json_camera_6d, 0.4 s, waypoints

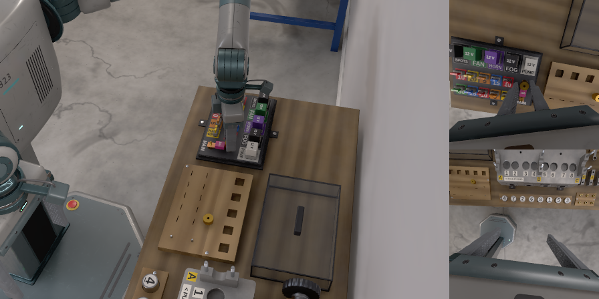R -303 169 856, 0 64 77, -32 73 -60, 128. L 14 -22 1380, 0 64 77, 11 76 -64, 31. Camera 1085, 0 -64 -77
{"right": {"position": [-0.303, 0.169, 0.856], "rotation": [0.949, 0.247, -0.198, -0.317, 0.731, -0.604], "gripper": 0.128}, "left": {"position": [0.014, -0.022, 1.380], "rotation": [0.994, -0.084, 0.075, 0.112, 0.763, -0.636], "gripper": 0.031}}

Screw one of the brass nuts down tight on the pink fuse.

{"right": {"position": [-0.302, 0.169, 0.856], "rotation": [0.948, 0.248, -0.198, -0.317, 0.732, -0.603], "gripper": 0.128}, "left": {"position": [0.014, -0.023, 1.380], "rotation": [0.354, -0.716, 0.602, 0.935, 0.276, -0.222], "gripper": 0.032}}
